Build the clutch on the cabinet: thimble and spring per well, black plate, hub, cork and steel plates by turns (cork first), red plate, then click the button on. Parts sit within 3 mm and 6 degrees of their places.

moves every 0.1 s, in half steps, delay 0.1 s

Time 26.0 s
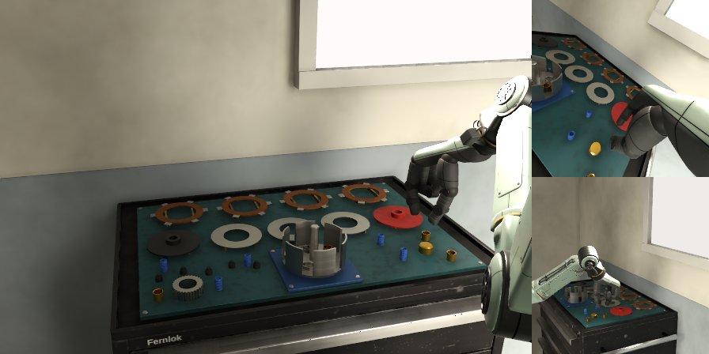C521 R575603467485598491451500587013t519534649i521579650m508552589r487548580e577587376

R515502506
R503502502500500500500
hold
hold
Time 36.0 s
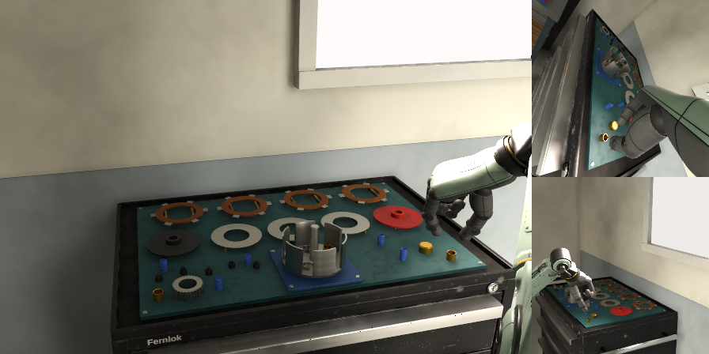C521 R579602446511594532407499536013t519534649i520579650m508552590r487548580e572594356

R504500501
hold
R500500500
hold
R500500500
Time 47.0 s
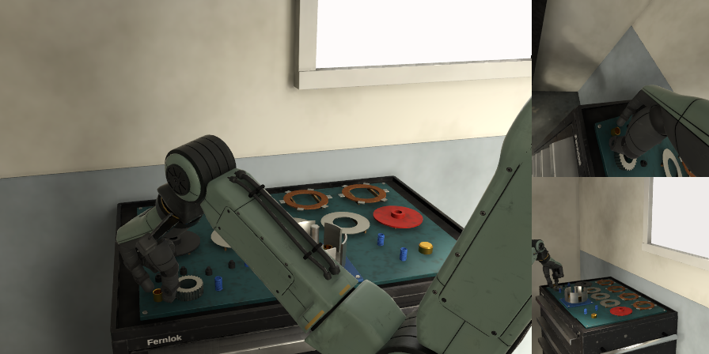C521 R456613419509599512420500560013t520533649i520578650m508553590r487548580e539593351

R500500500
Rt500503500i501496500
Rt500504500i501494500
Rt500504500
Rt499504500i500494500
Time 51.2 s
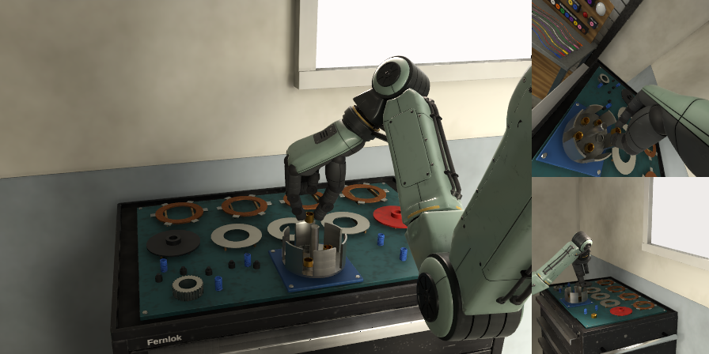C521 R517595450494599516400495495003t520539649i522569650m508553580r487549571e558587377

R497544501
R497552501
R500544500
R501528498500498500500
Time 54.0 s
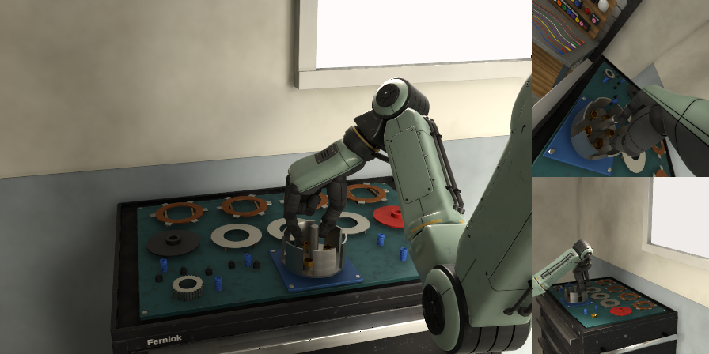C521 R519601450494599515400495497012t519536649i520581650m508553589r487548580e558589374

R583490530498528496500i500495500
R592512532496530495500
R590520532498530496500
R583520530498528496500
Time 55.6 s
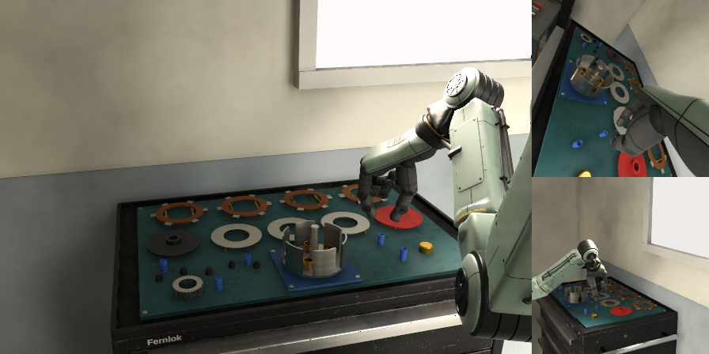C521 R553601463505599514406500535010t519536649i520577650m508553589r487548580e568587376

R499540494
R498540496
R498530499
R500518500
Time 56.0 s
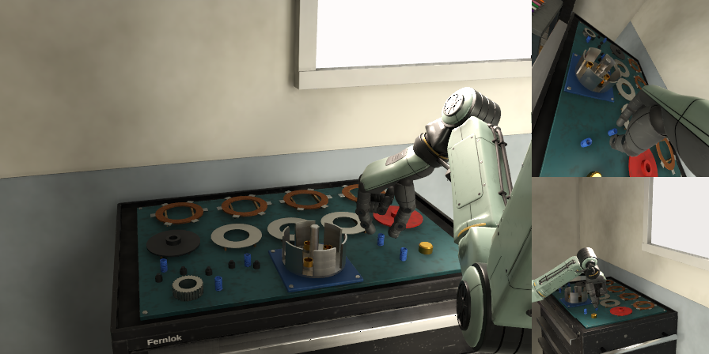C521 R553610462505599513406500535010t519536649i520577650m508553589r487548580e568589372

hold
hold
R500500500t500503500i500497500
Rt500506500i501494500
Ri501494500
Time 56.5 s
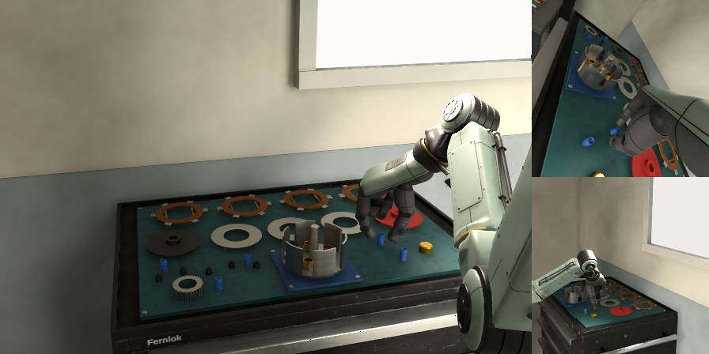C521 R553611462505599513406500535009t520536649i521577650m508553589r487548580e568590371

Rt500506500i501494500
Rt500506500i501494500
Rt500506500i501494500
Rt500504498i500495498r500500499
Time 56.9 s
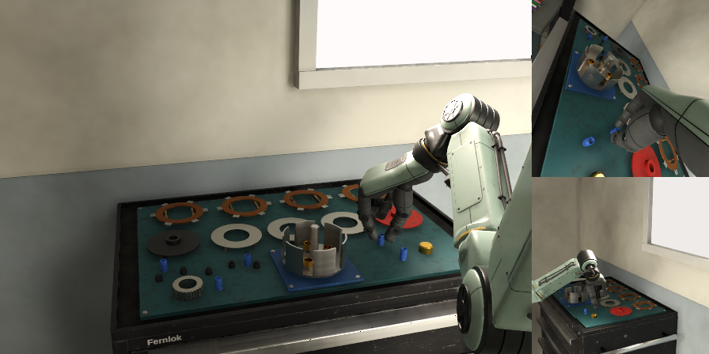C521 R553611462505599513406500535000t520542649i522570651m508553589r487548580e568590371

Rt501505497i501494497m500500496r500500497
Rr500500496
Rm500500496
Rm500500496r500500497
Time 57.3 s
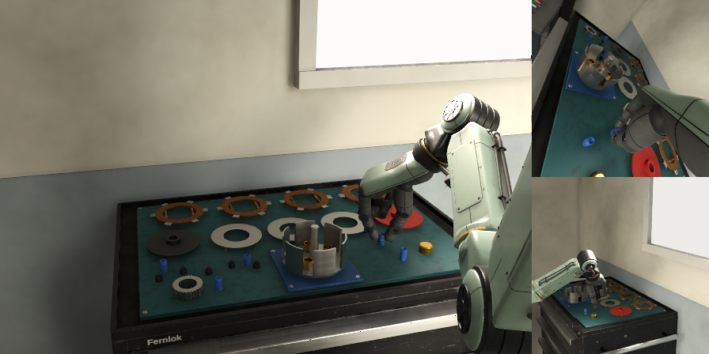C521 R553611462505599513406500535000t520543648i522569650m508553586r487548577e568590371

Rt500505499m500500496r500500497
hold
R500498500m500500498r500501498
R500490500
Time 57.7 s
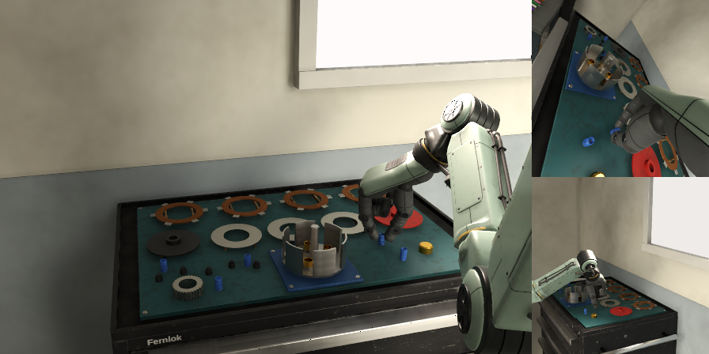C521 R553611462505599513406500535000t520543649i522569650m508553582r487548573e568590371

R497478498
R478468493500494500500m500500499r500501499
R459462486502488501500
R440456478505484503500
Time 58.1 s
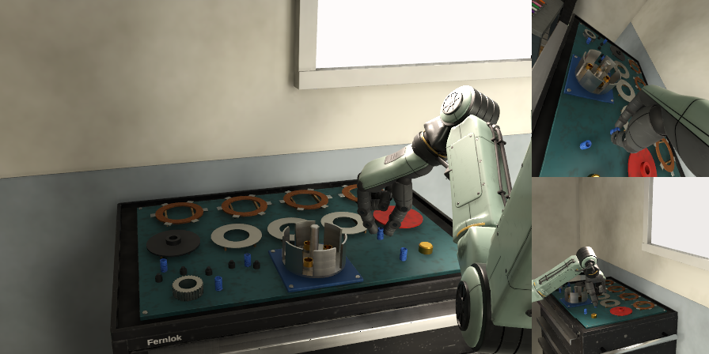C521 R551607461505599514406500533000t520543649i522569650m508553581r487550572e567589372

R426450474505482503500
R422450473505480503500
R422450473505480503500
R423452474505480503500
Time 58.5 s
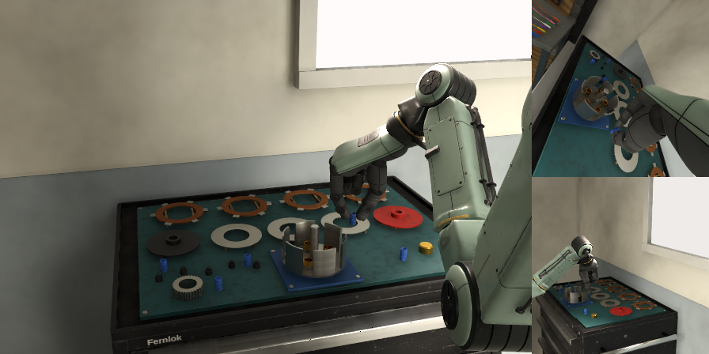C521 R535596456501598518402497520000t520543649i522569650m508553580r487550572e563589374

R428458475504480505500
R441484479499482502500
R459512486495486497500
R479524495493490495500
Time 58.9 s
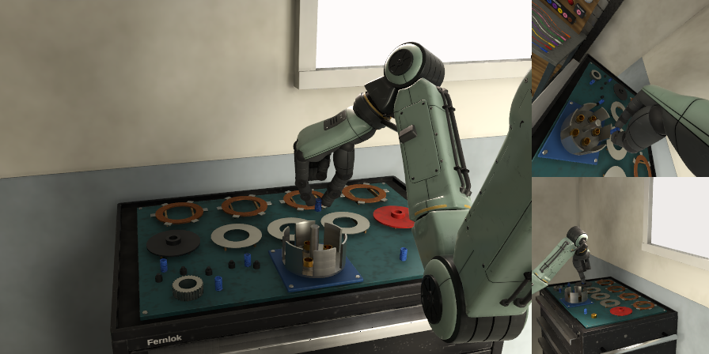C521 R520589450497598520400496506000t520543649i522569650m508553580r487550572e558588376

R493522500495494497500
R499512502
R500506500
hold
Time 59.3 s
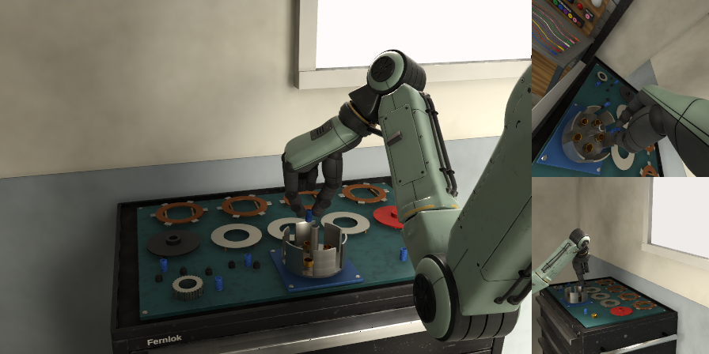C521 R517593450499599517400499501000t520543649i522569650m508553580r487550572e556587377

hold
hold
hold
hold
R500516500496498499500
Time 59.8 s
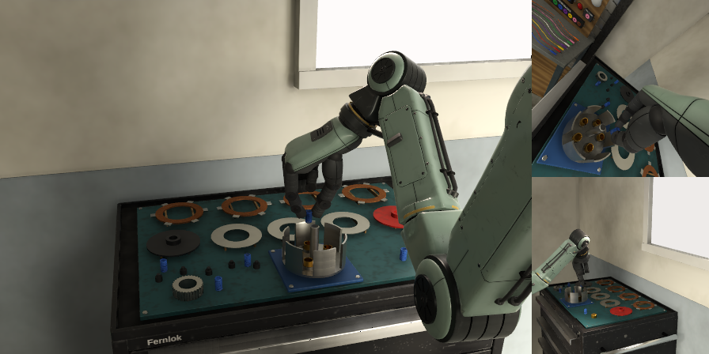C521 R517593450499599517400498501000t520543649i522569650m508553580r487550572e557587376

R500532500494498498500
R502540501497498498500
R500542500
R500534500
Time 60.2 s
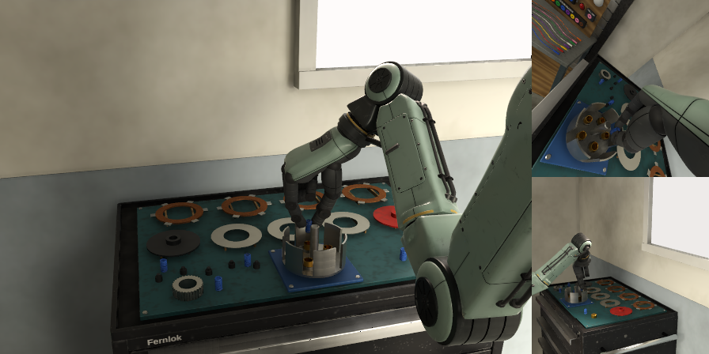C521 R517599450499599514400499500000t520543649i522569650m508553580r487550572e557588375

R500522500
R500516500
R500514500t501504499i500497499
R500508500t500501500i500499500
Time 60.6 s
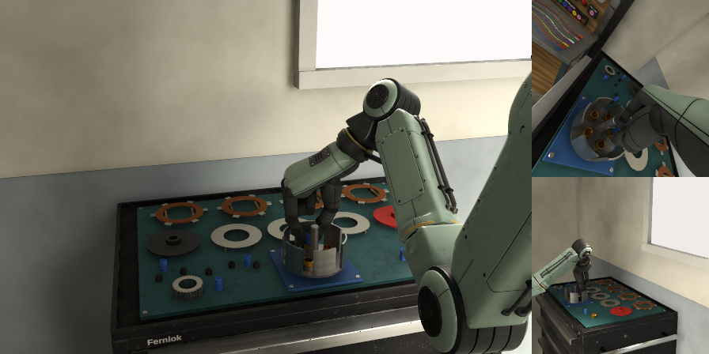C521 R517605450500599514400500499000t520543649i522569650m508553580r487550572e557589372

Rt500499500i500501500
hold
Rt500499500i500501500
Rt500499500i500501500
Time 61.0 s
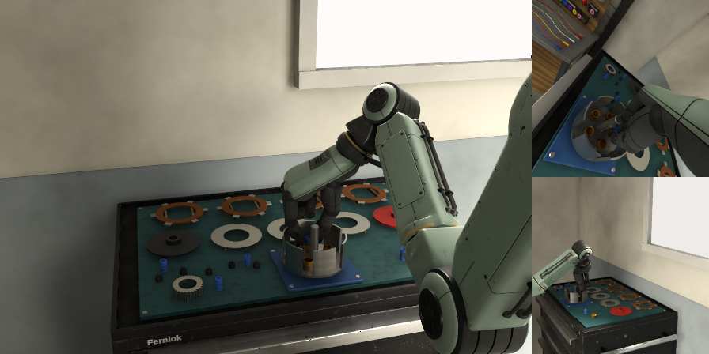C521 R517606450500599514400500499001t520541649i522571650m508553580r487550572e557589372

Rt500497500i500503500
Rt500497500
Rt500497500i499503500m500500503r500499503
hold
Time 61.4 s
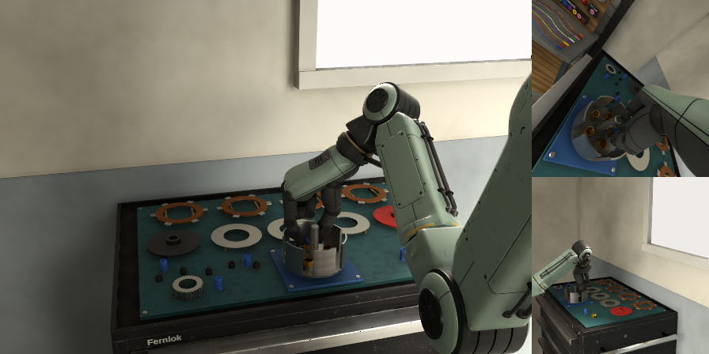C521 R517606450500599514400500499004t519539649i522572650m508553580r487550572e557589372

Ri499503500
Ri499503500
hold
Ri499504501
Ri499505501
R499496502
R499482502
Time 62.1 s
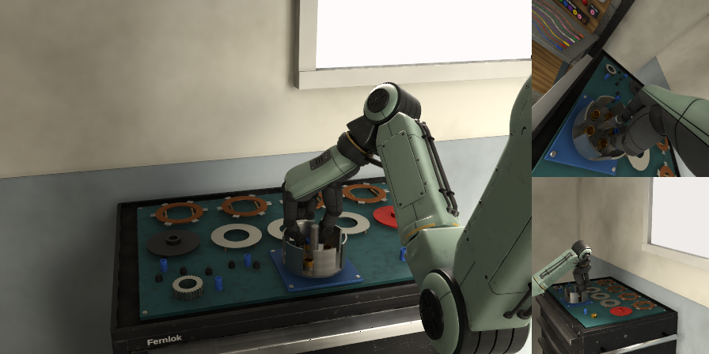C521 R517606450499599514400500499006t519538649i521573650m508553583r487549574e557589372

R502466501502504501500
R517450500501512503500
R537444499501522503500t500498500m500500502r500500502
R555464501498528503500m500499504r500499503
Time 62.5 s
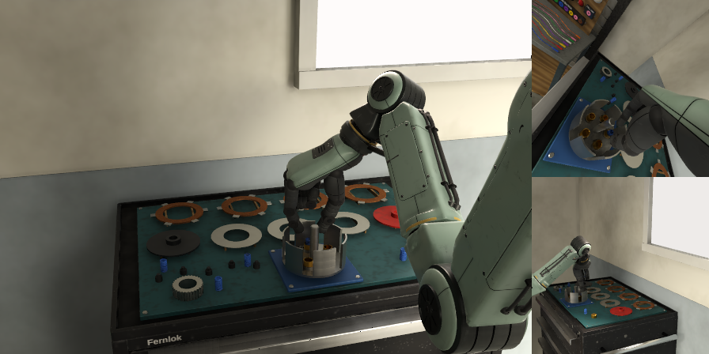C521 R519599450499599515400499503008t519538649i521577650m508553583r487549574e558589373

R565492501493532503500m500499504r500499504
R567508502492534502500m499499504
R567514502493534500500m499500503r500500502
R568514503494534501500
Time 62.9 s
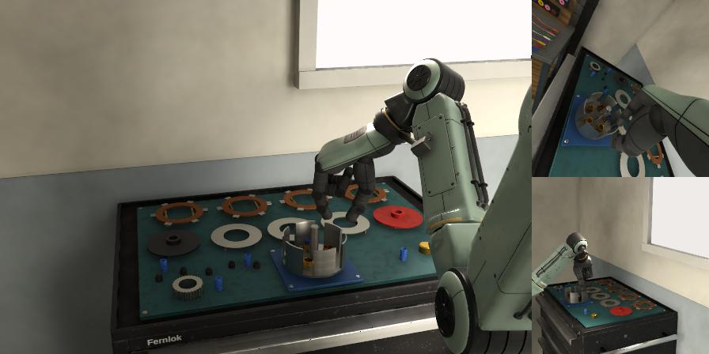C521 R532595450500599511404497527010t519536649i521577650m508552587r487548578e562590371

R569514501494534501500m500501501r500500501
R568514500493532500500
R567512502493532500500
R564512502494532498500
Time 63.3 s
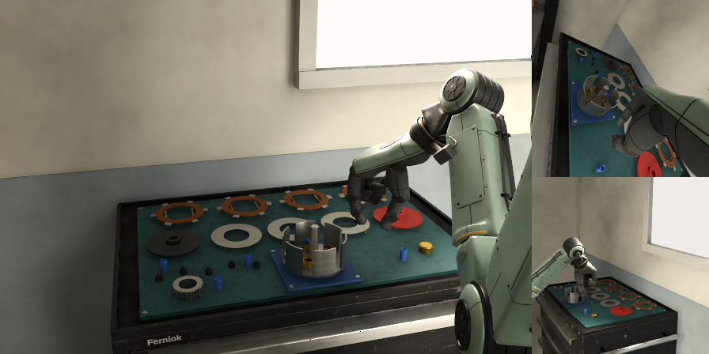C521 R547598450501600506414498551010t519536649i521577650m508552589r487548580e566591366

R560512500496530499500
R543510500496522499500
R526506501497514501500
R512502501498506499500
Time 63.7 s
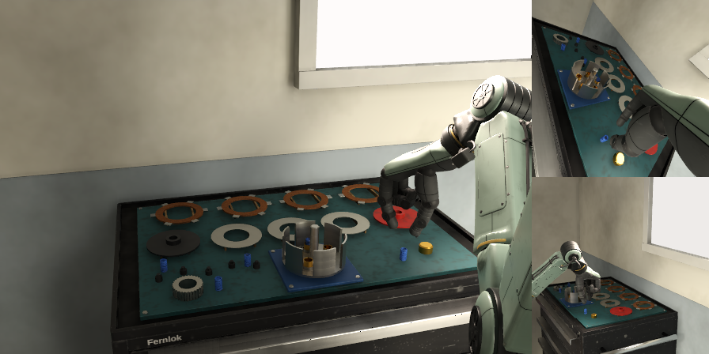C521 R560601450501600502427500568010t519536649i521577650m508552589r487548580e569592363

R504500501
hold
R500500500
hold
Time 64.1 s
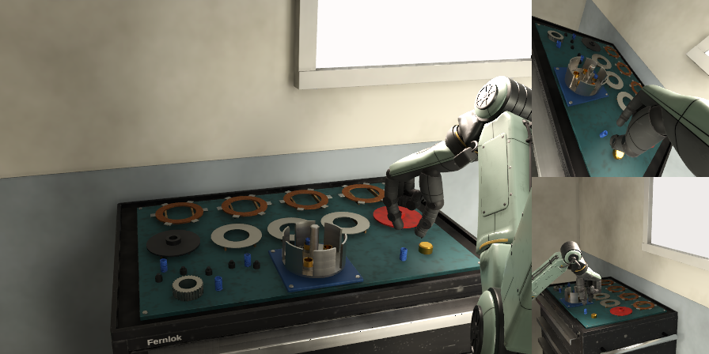C521 R562601450501600501429500570010t519536649i521577650m508552589r487548580e569592363

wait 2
R495514494
R491528489
R492538490
R495540494
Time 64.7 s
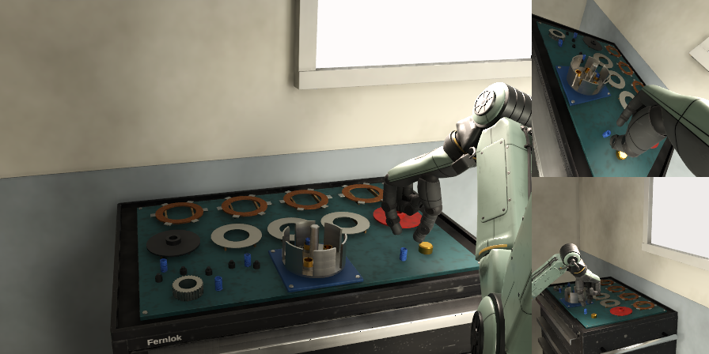C521 R561604449501600501429500570010t519536649i521577650m508552589r487548580e568593360

R497532498
R498518499
R500508500
R500502500
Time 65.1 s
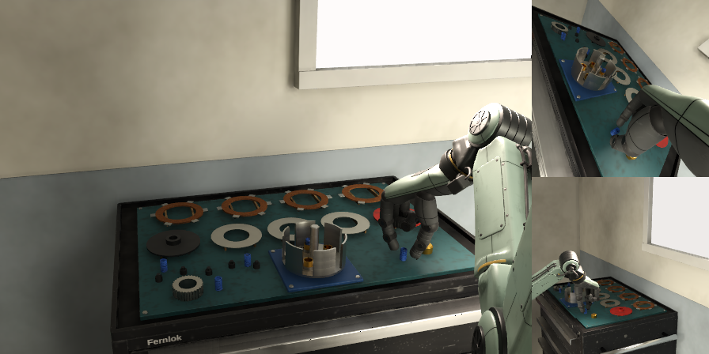C521 R560611448501600501429501570010t519536649i521577650m508552589r487548580e567594356

hold
Rt500502500i500497500
Rt500505500i500494500
Ri501494500
Rt500505500i501494500
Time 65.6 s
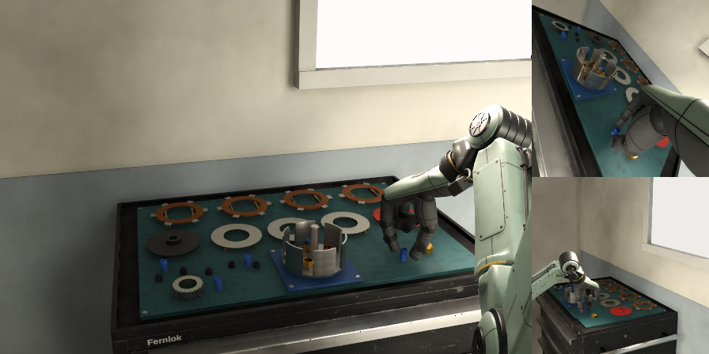C521 R560611448502600501429500570007t519538649i521575650m508552589r487548580e567594356

Rt500505500i501494500
Ri500494500
Rt500501499i500497499
Rt501505498i501494497m500500497r500501498
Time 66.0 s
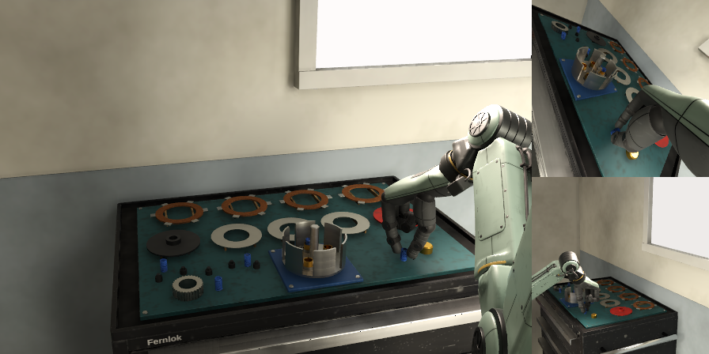C521 R560611448501600501429500570000t519542649i521569651m508552589r487548580e567594356

Rm500500496r500500496
Rt501507498i501494498
Ri501494499m500500496r500500496
hold
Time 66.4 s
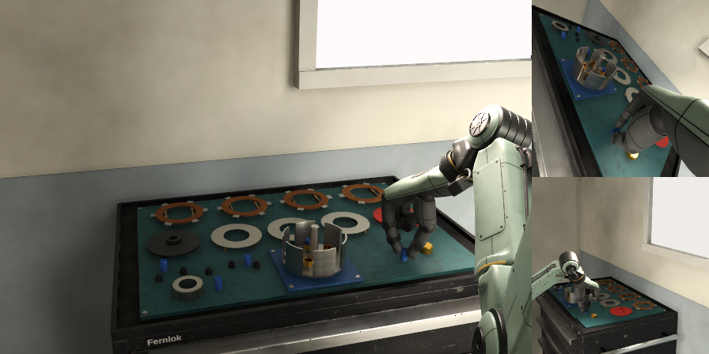C521 R560611448502600501429500570000t520542648i522568650m508553586r487548576e567594356

Rt500506499m500500496r500501497
R500498500
R500486500m500500497r500501498
R496474499502500501500
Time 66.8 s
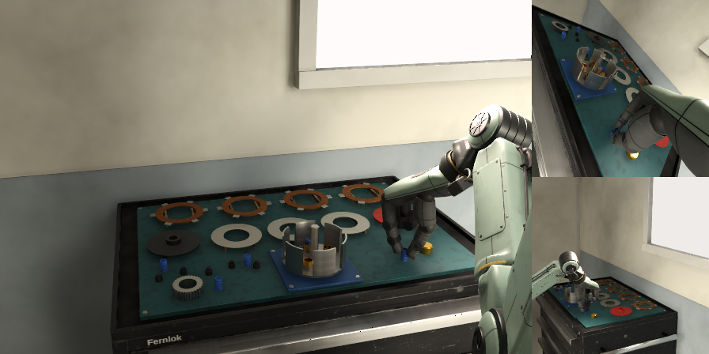C521 R560611448502600501429500570000t519542649i522568651m508553582r487549573e567594356

R477462494502496501500
R456452487500492500500
R431450480501488503500
R412454476501484503500
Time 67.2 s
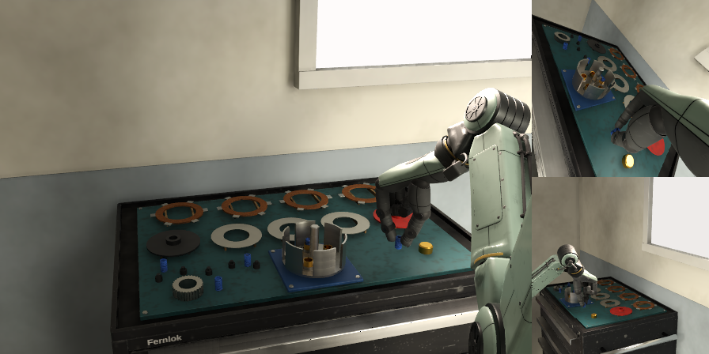C521 R555603447501600502427500568000t519542649i522568651m508553580r487550572e566594359

R404458473501482503500
R404458473499482504500
R406458475501482506500
R408460476499482504500
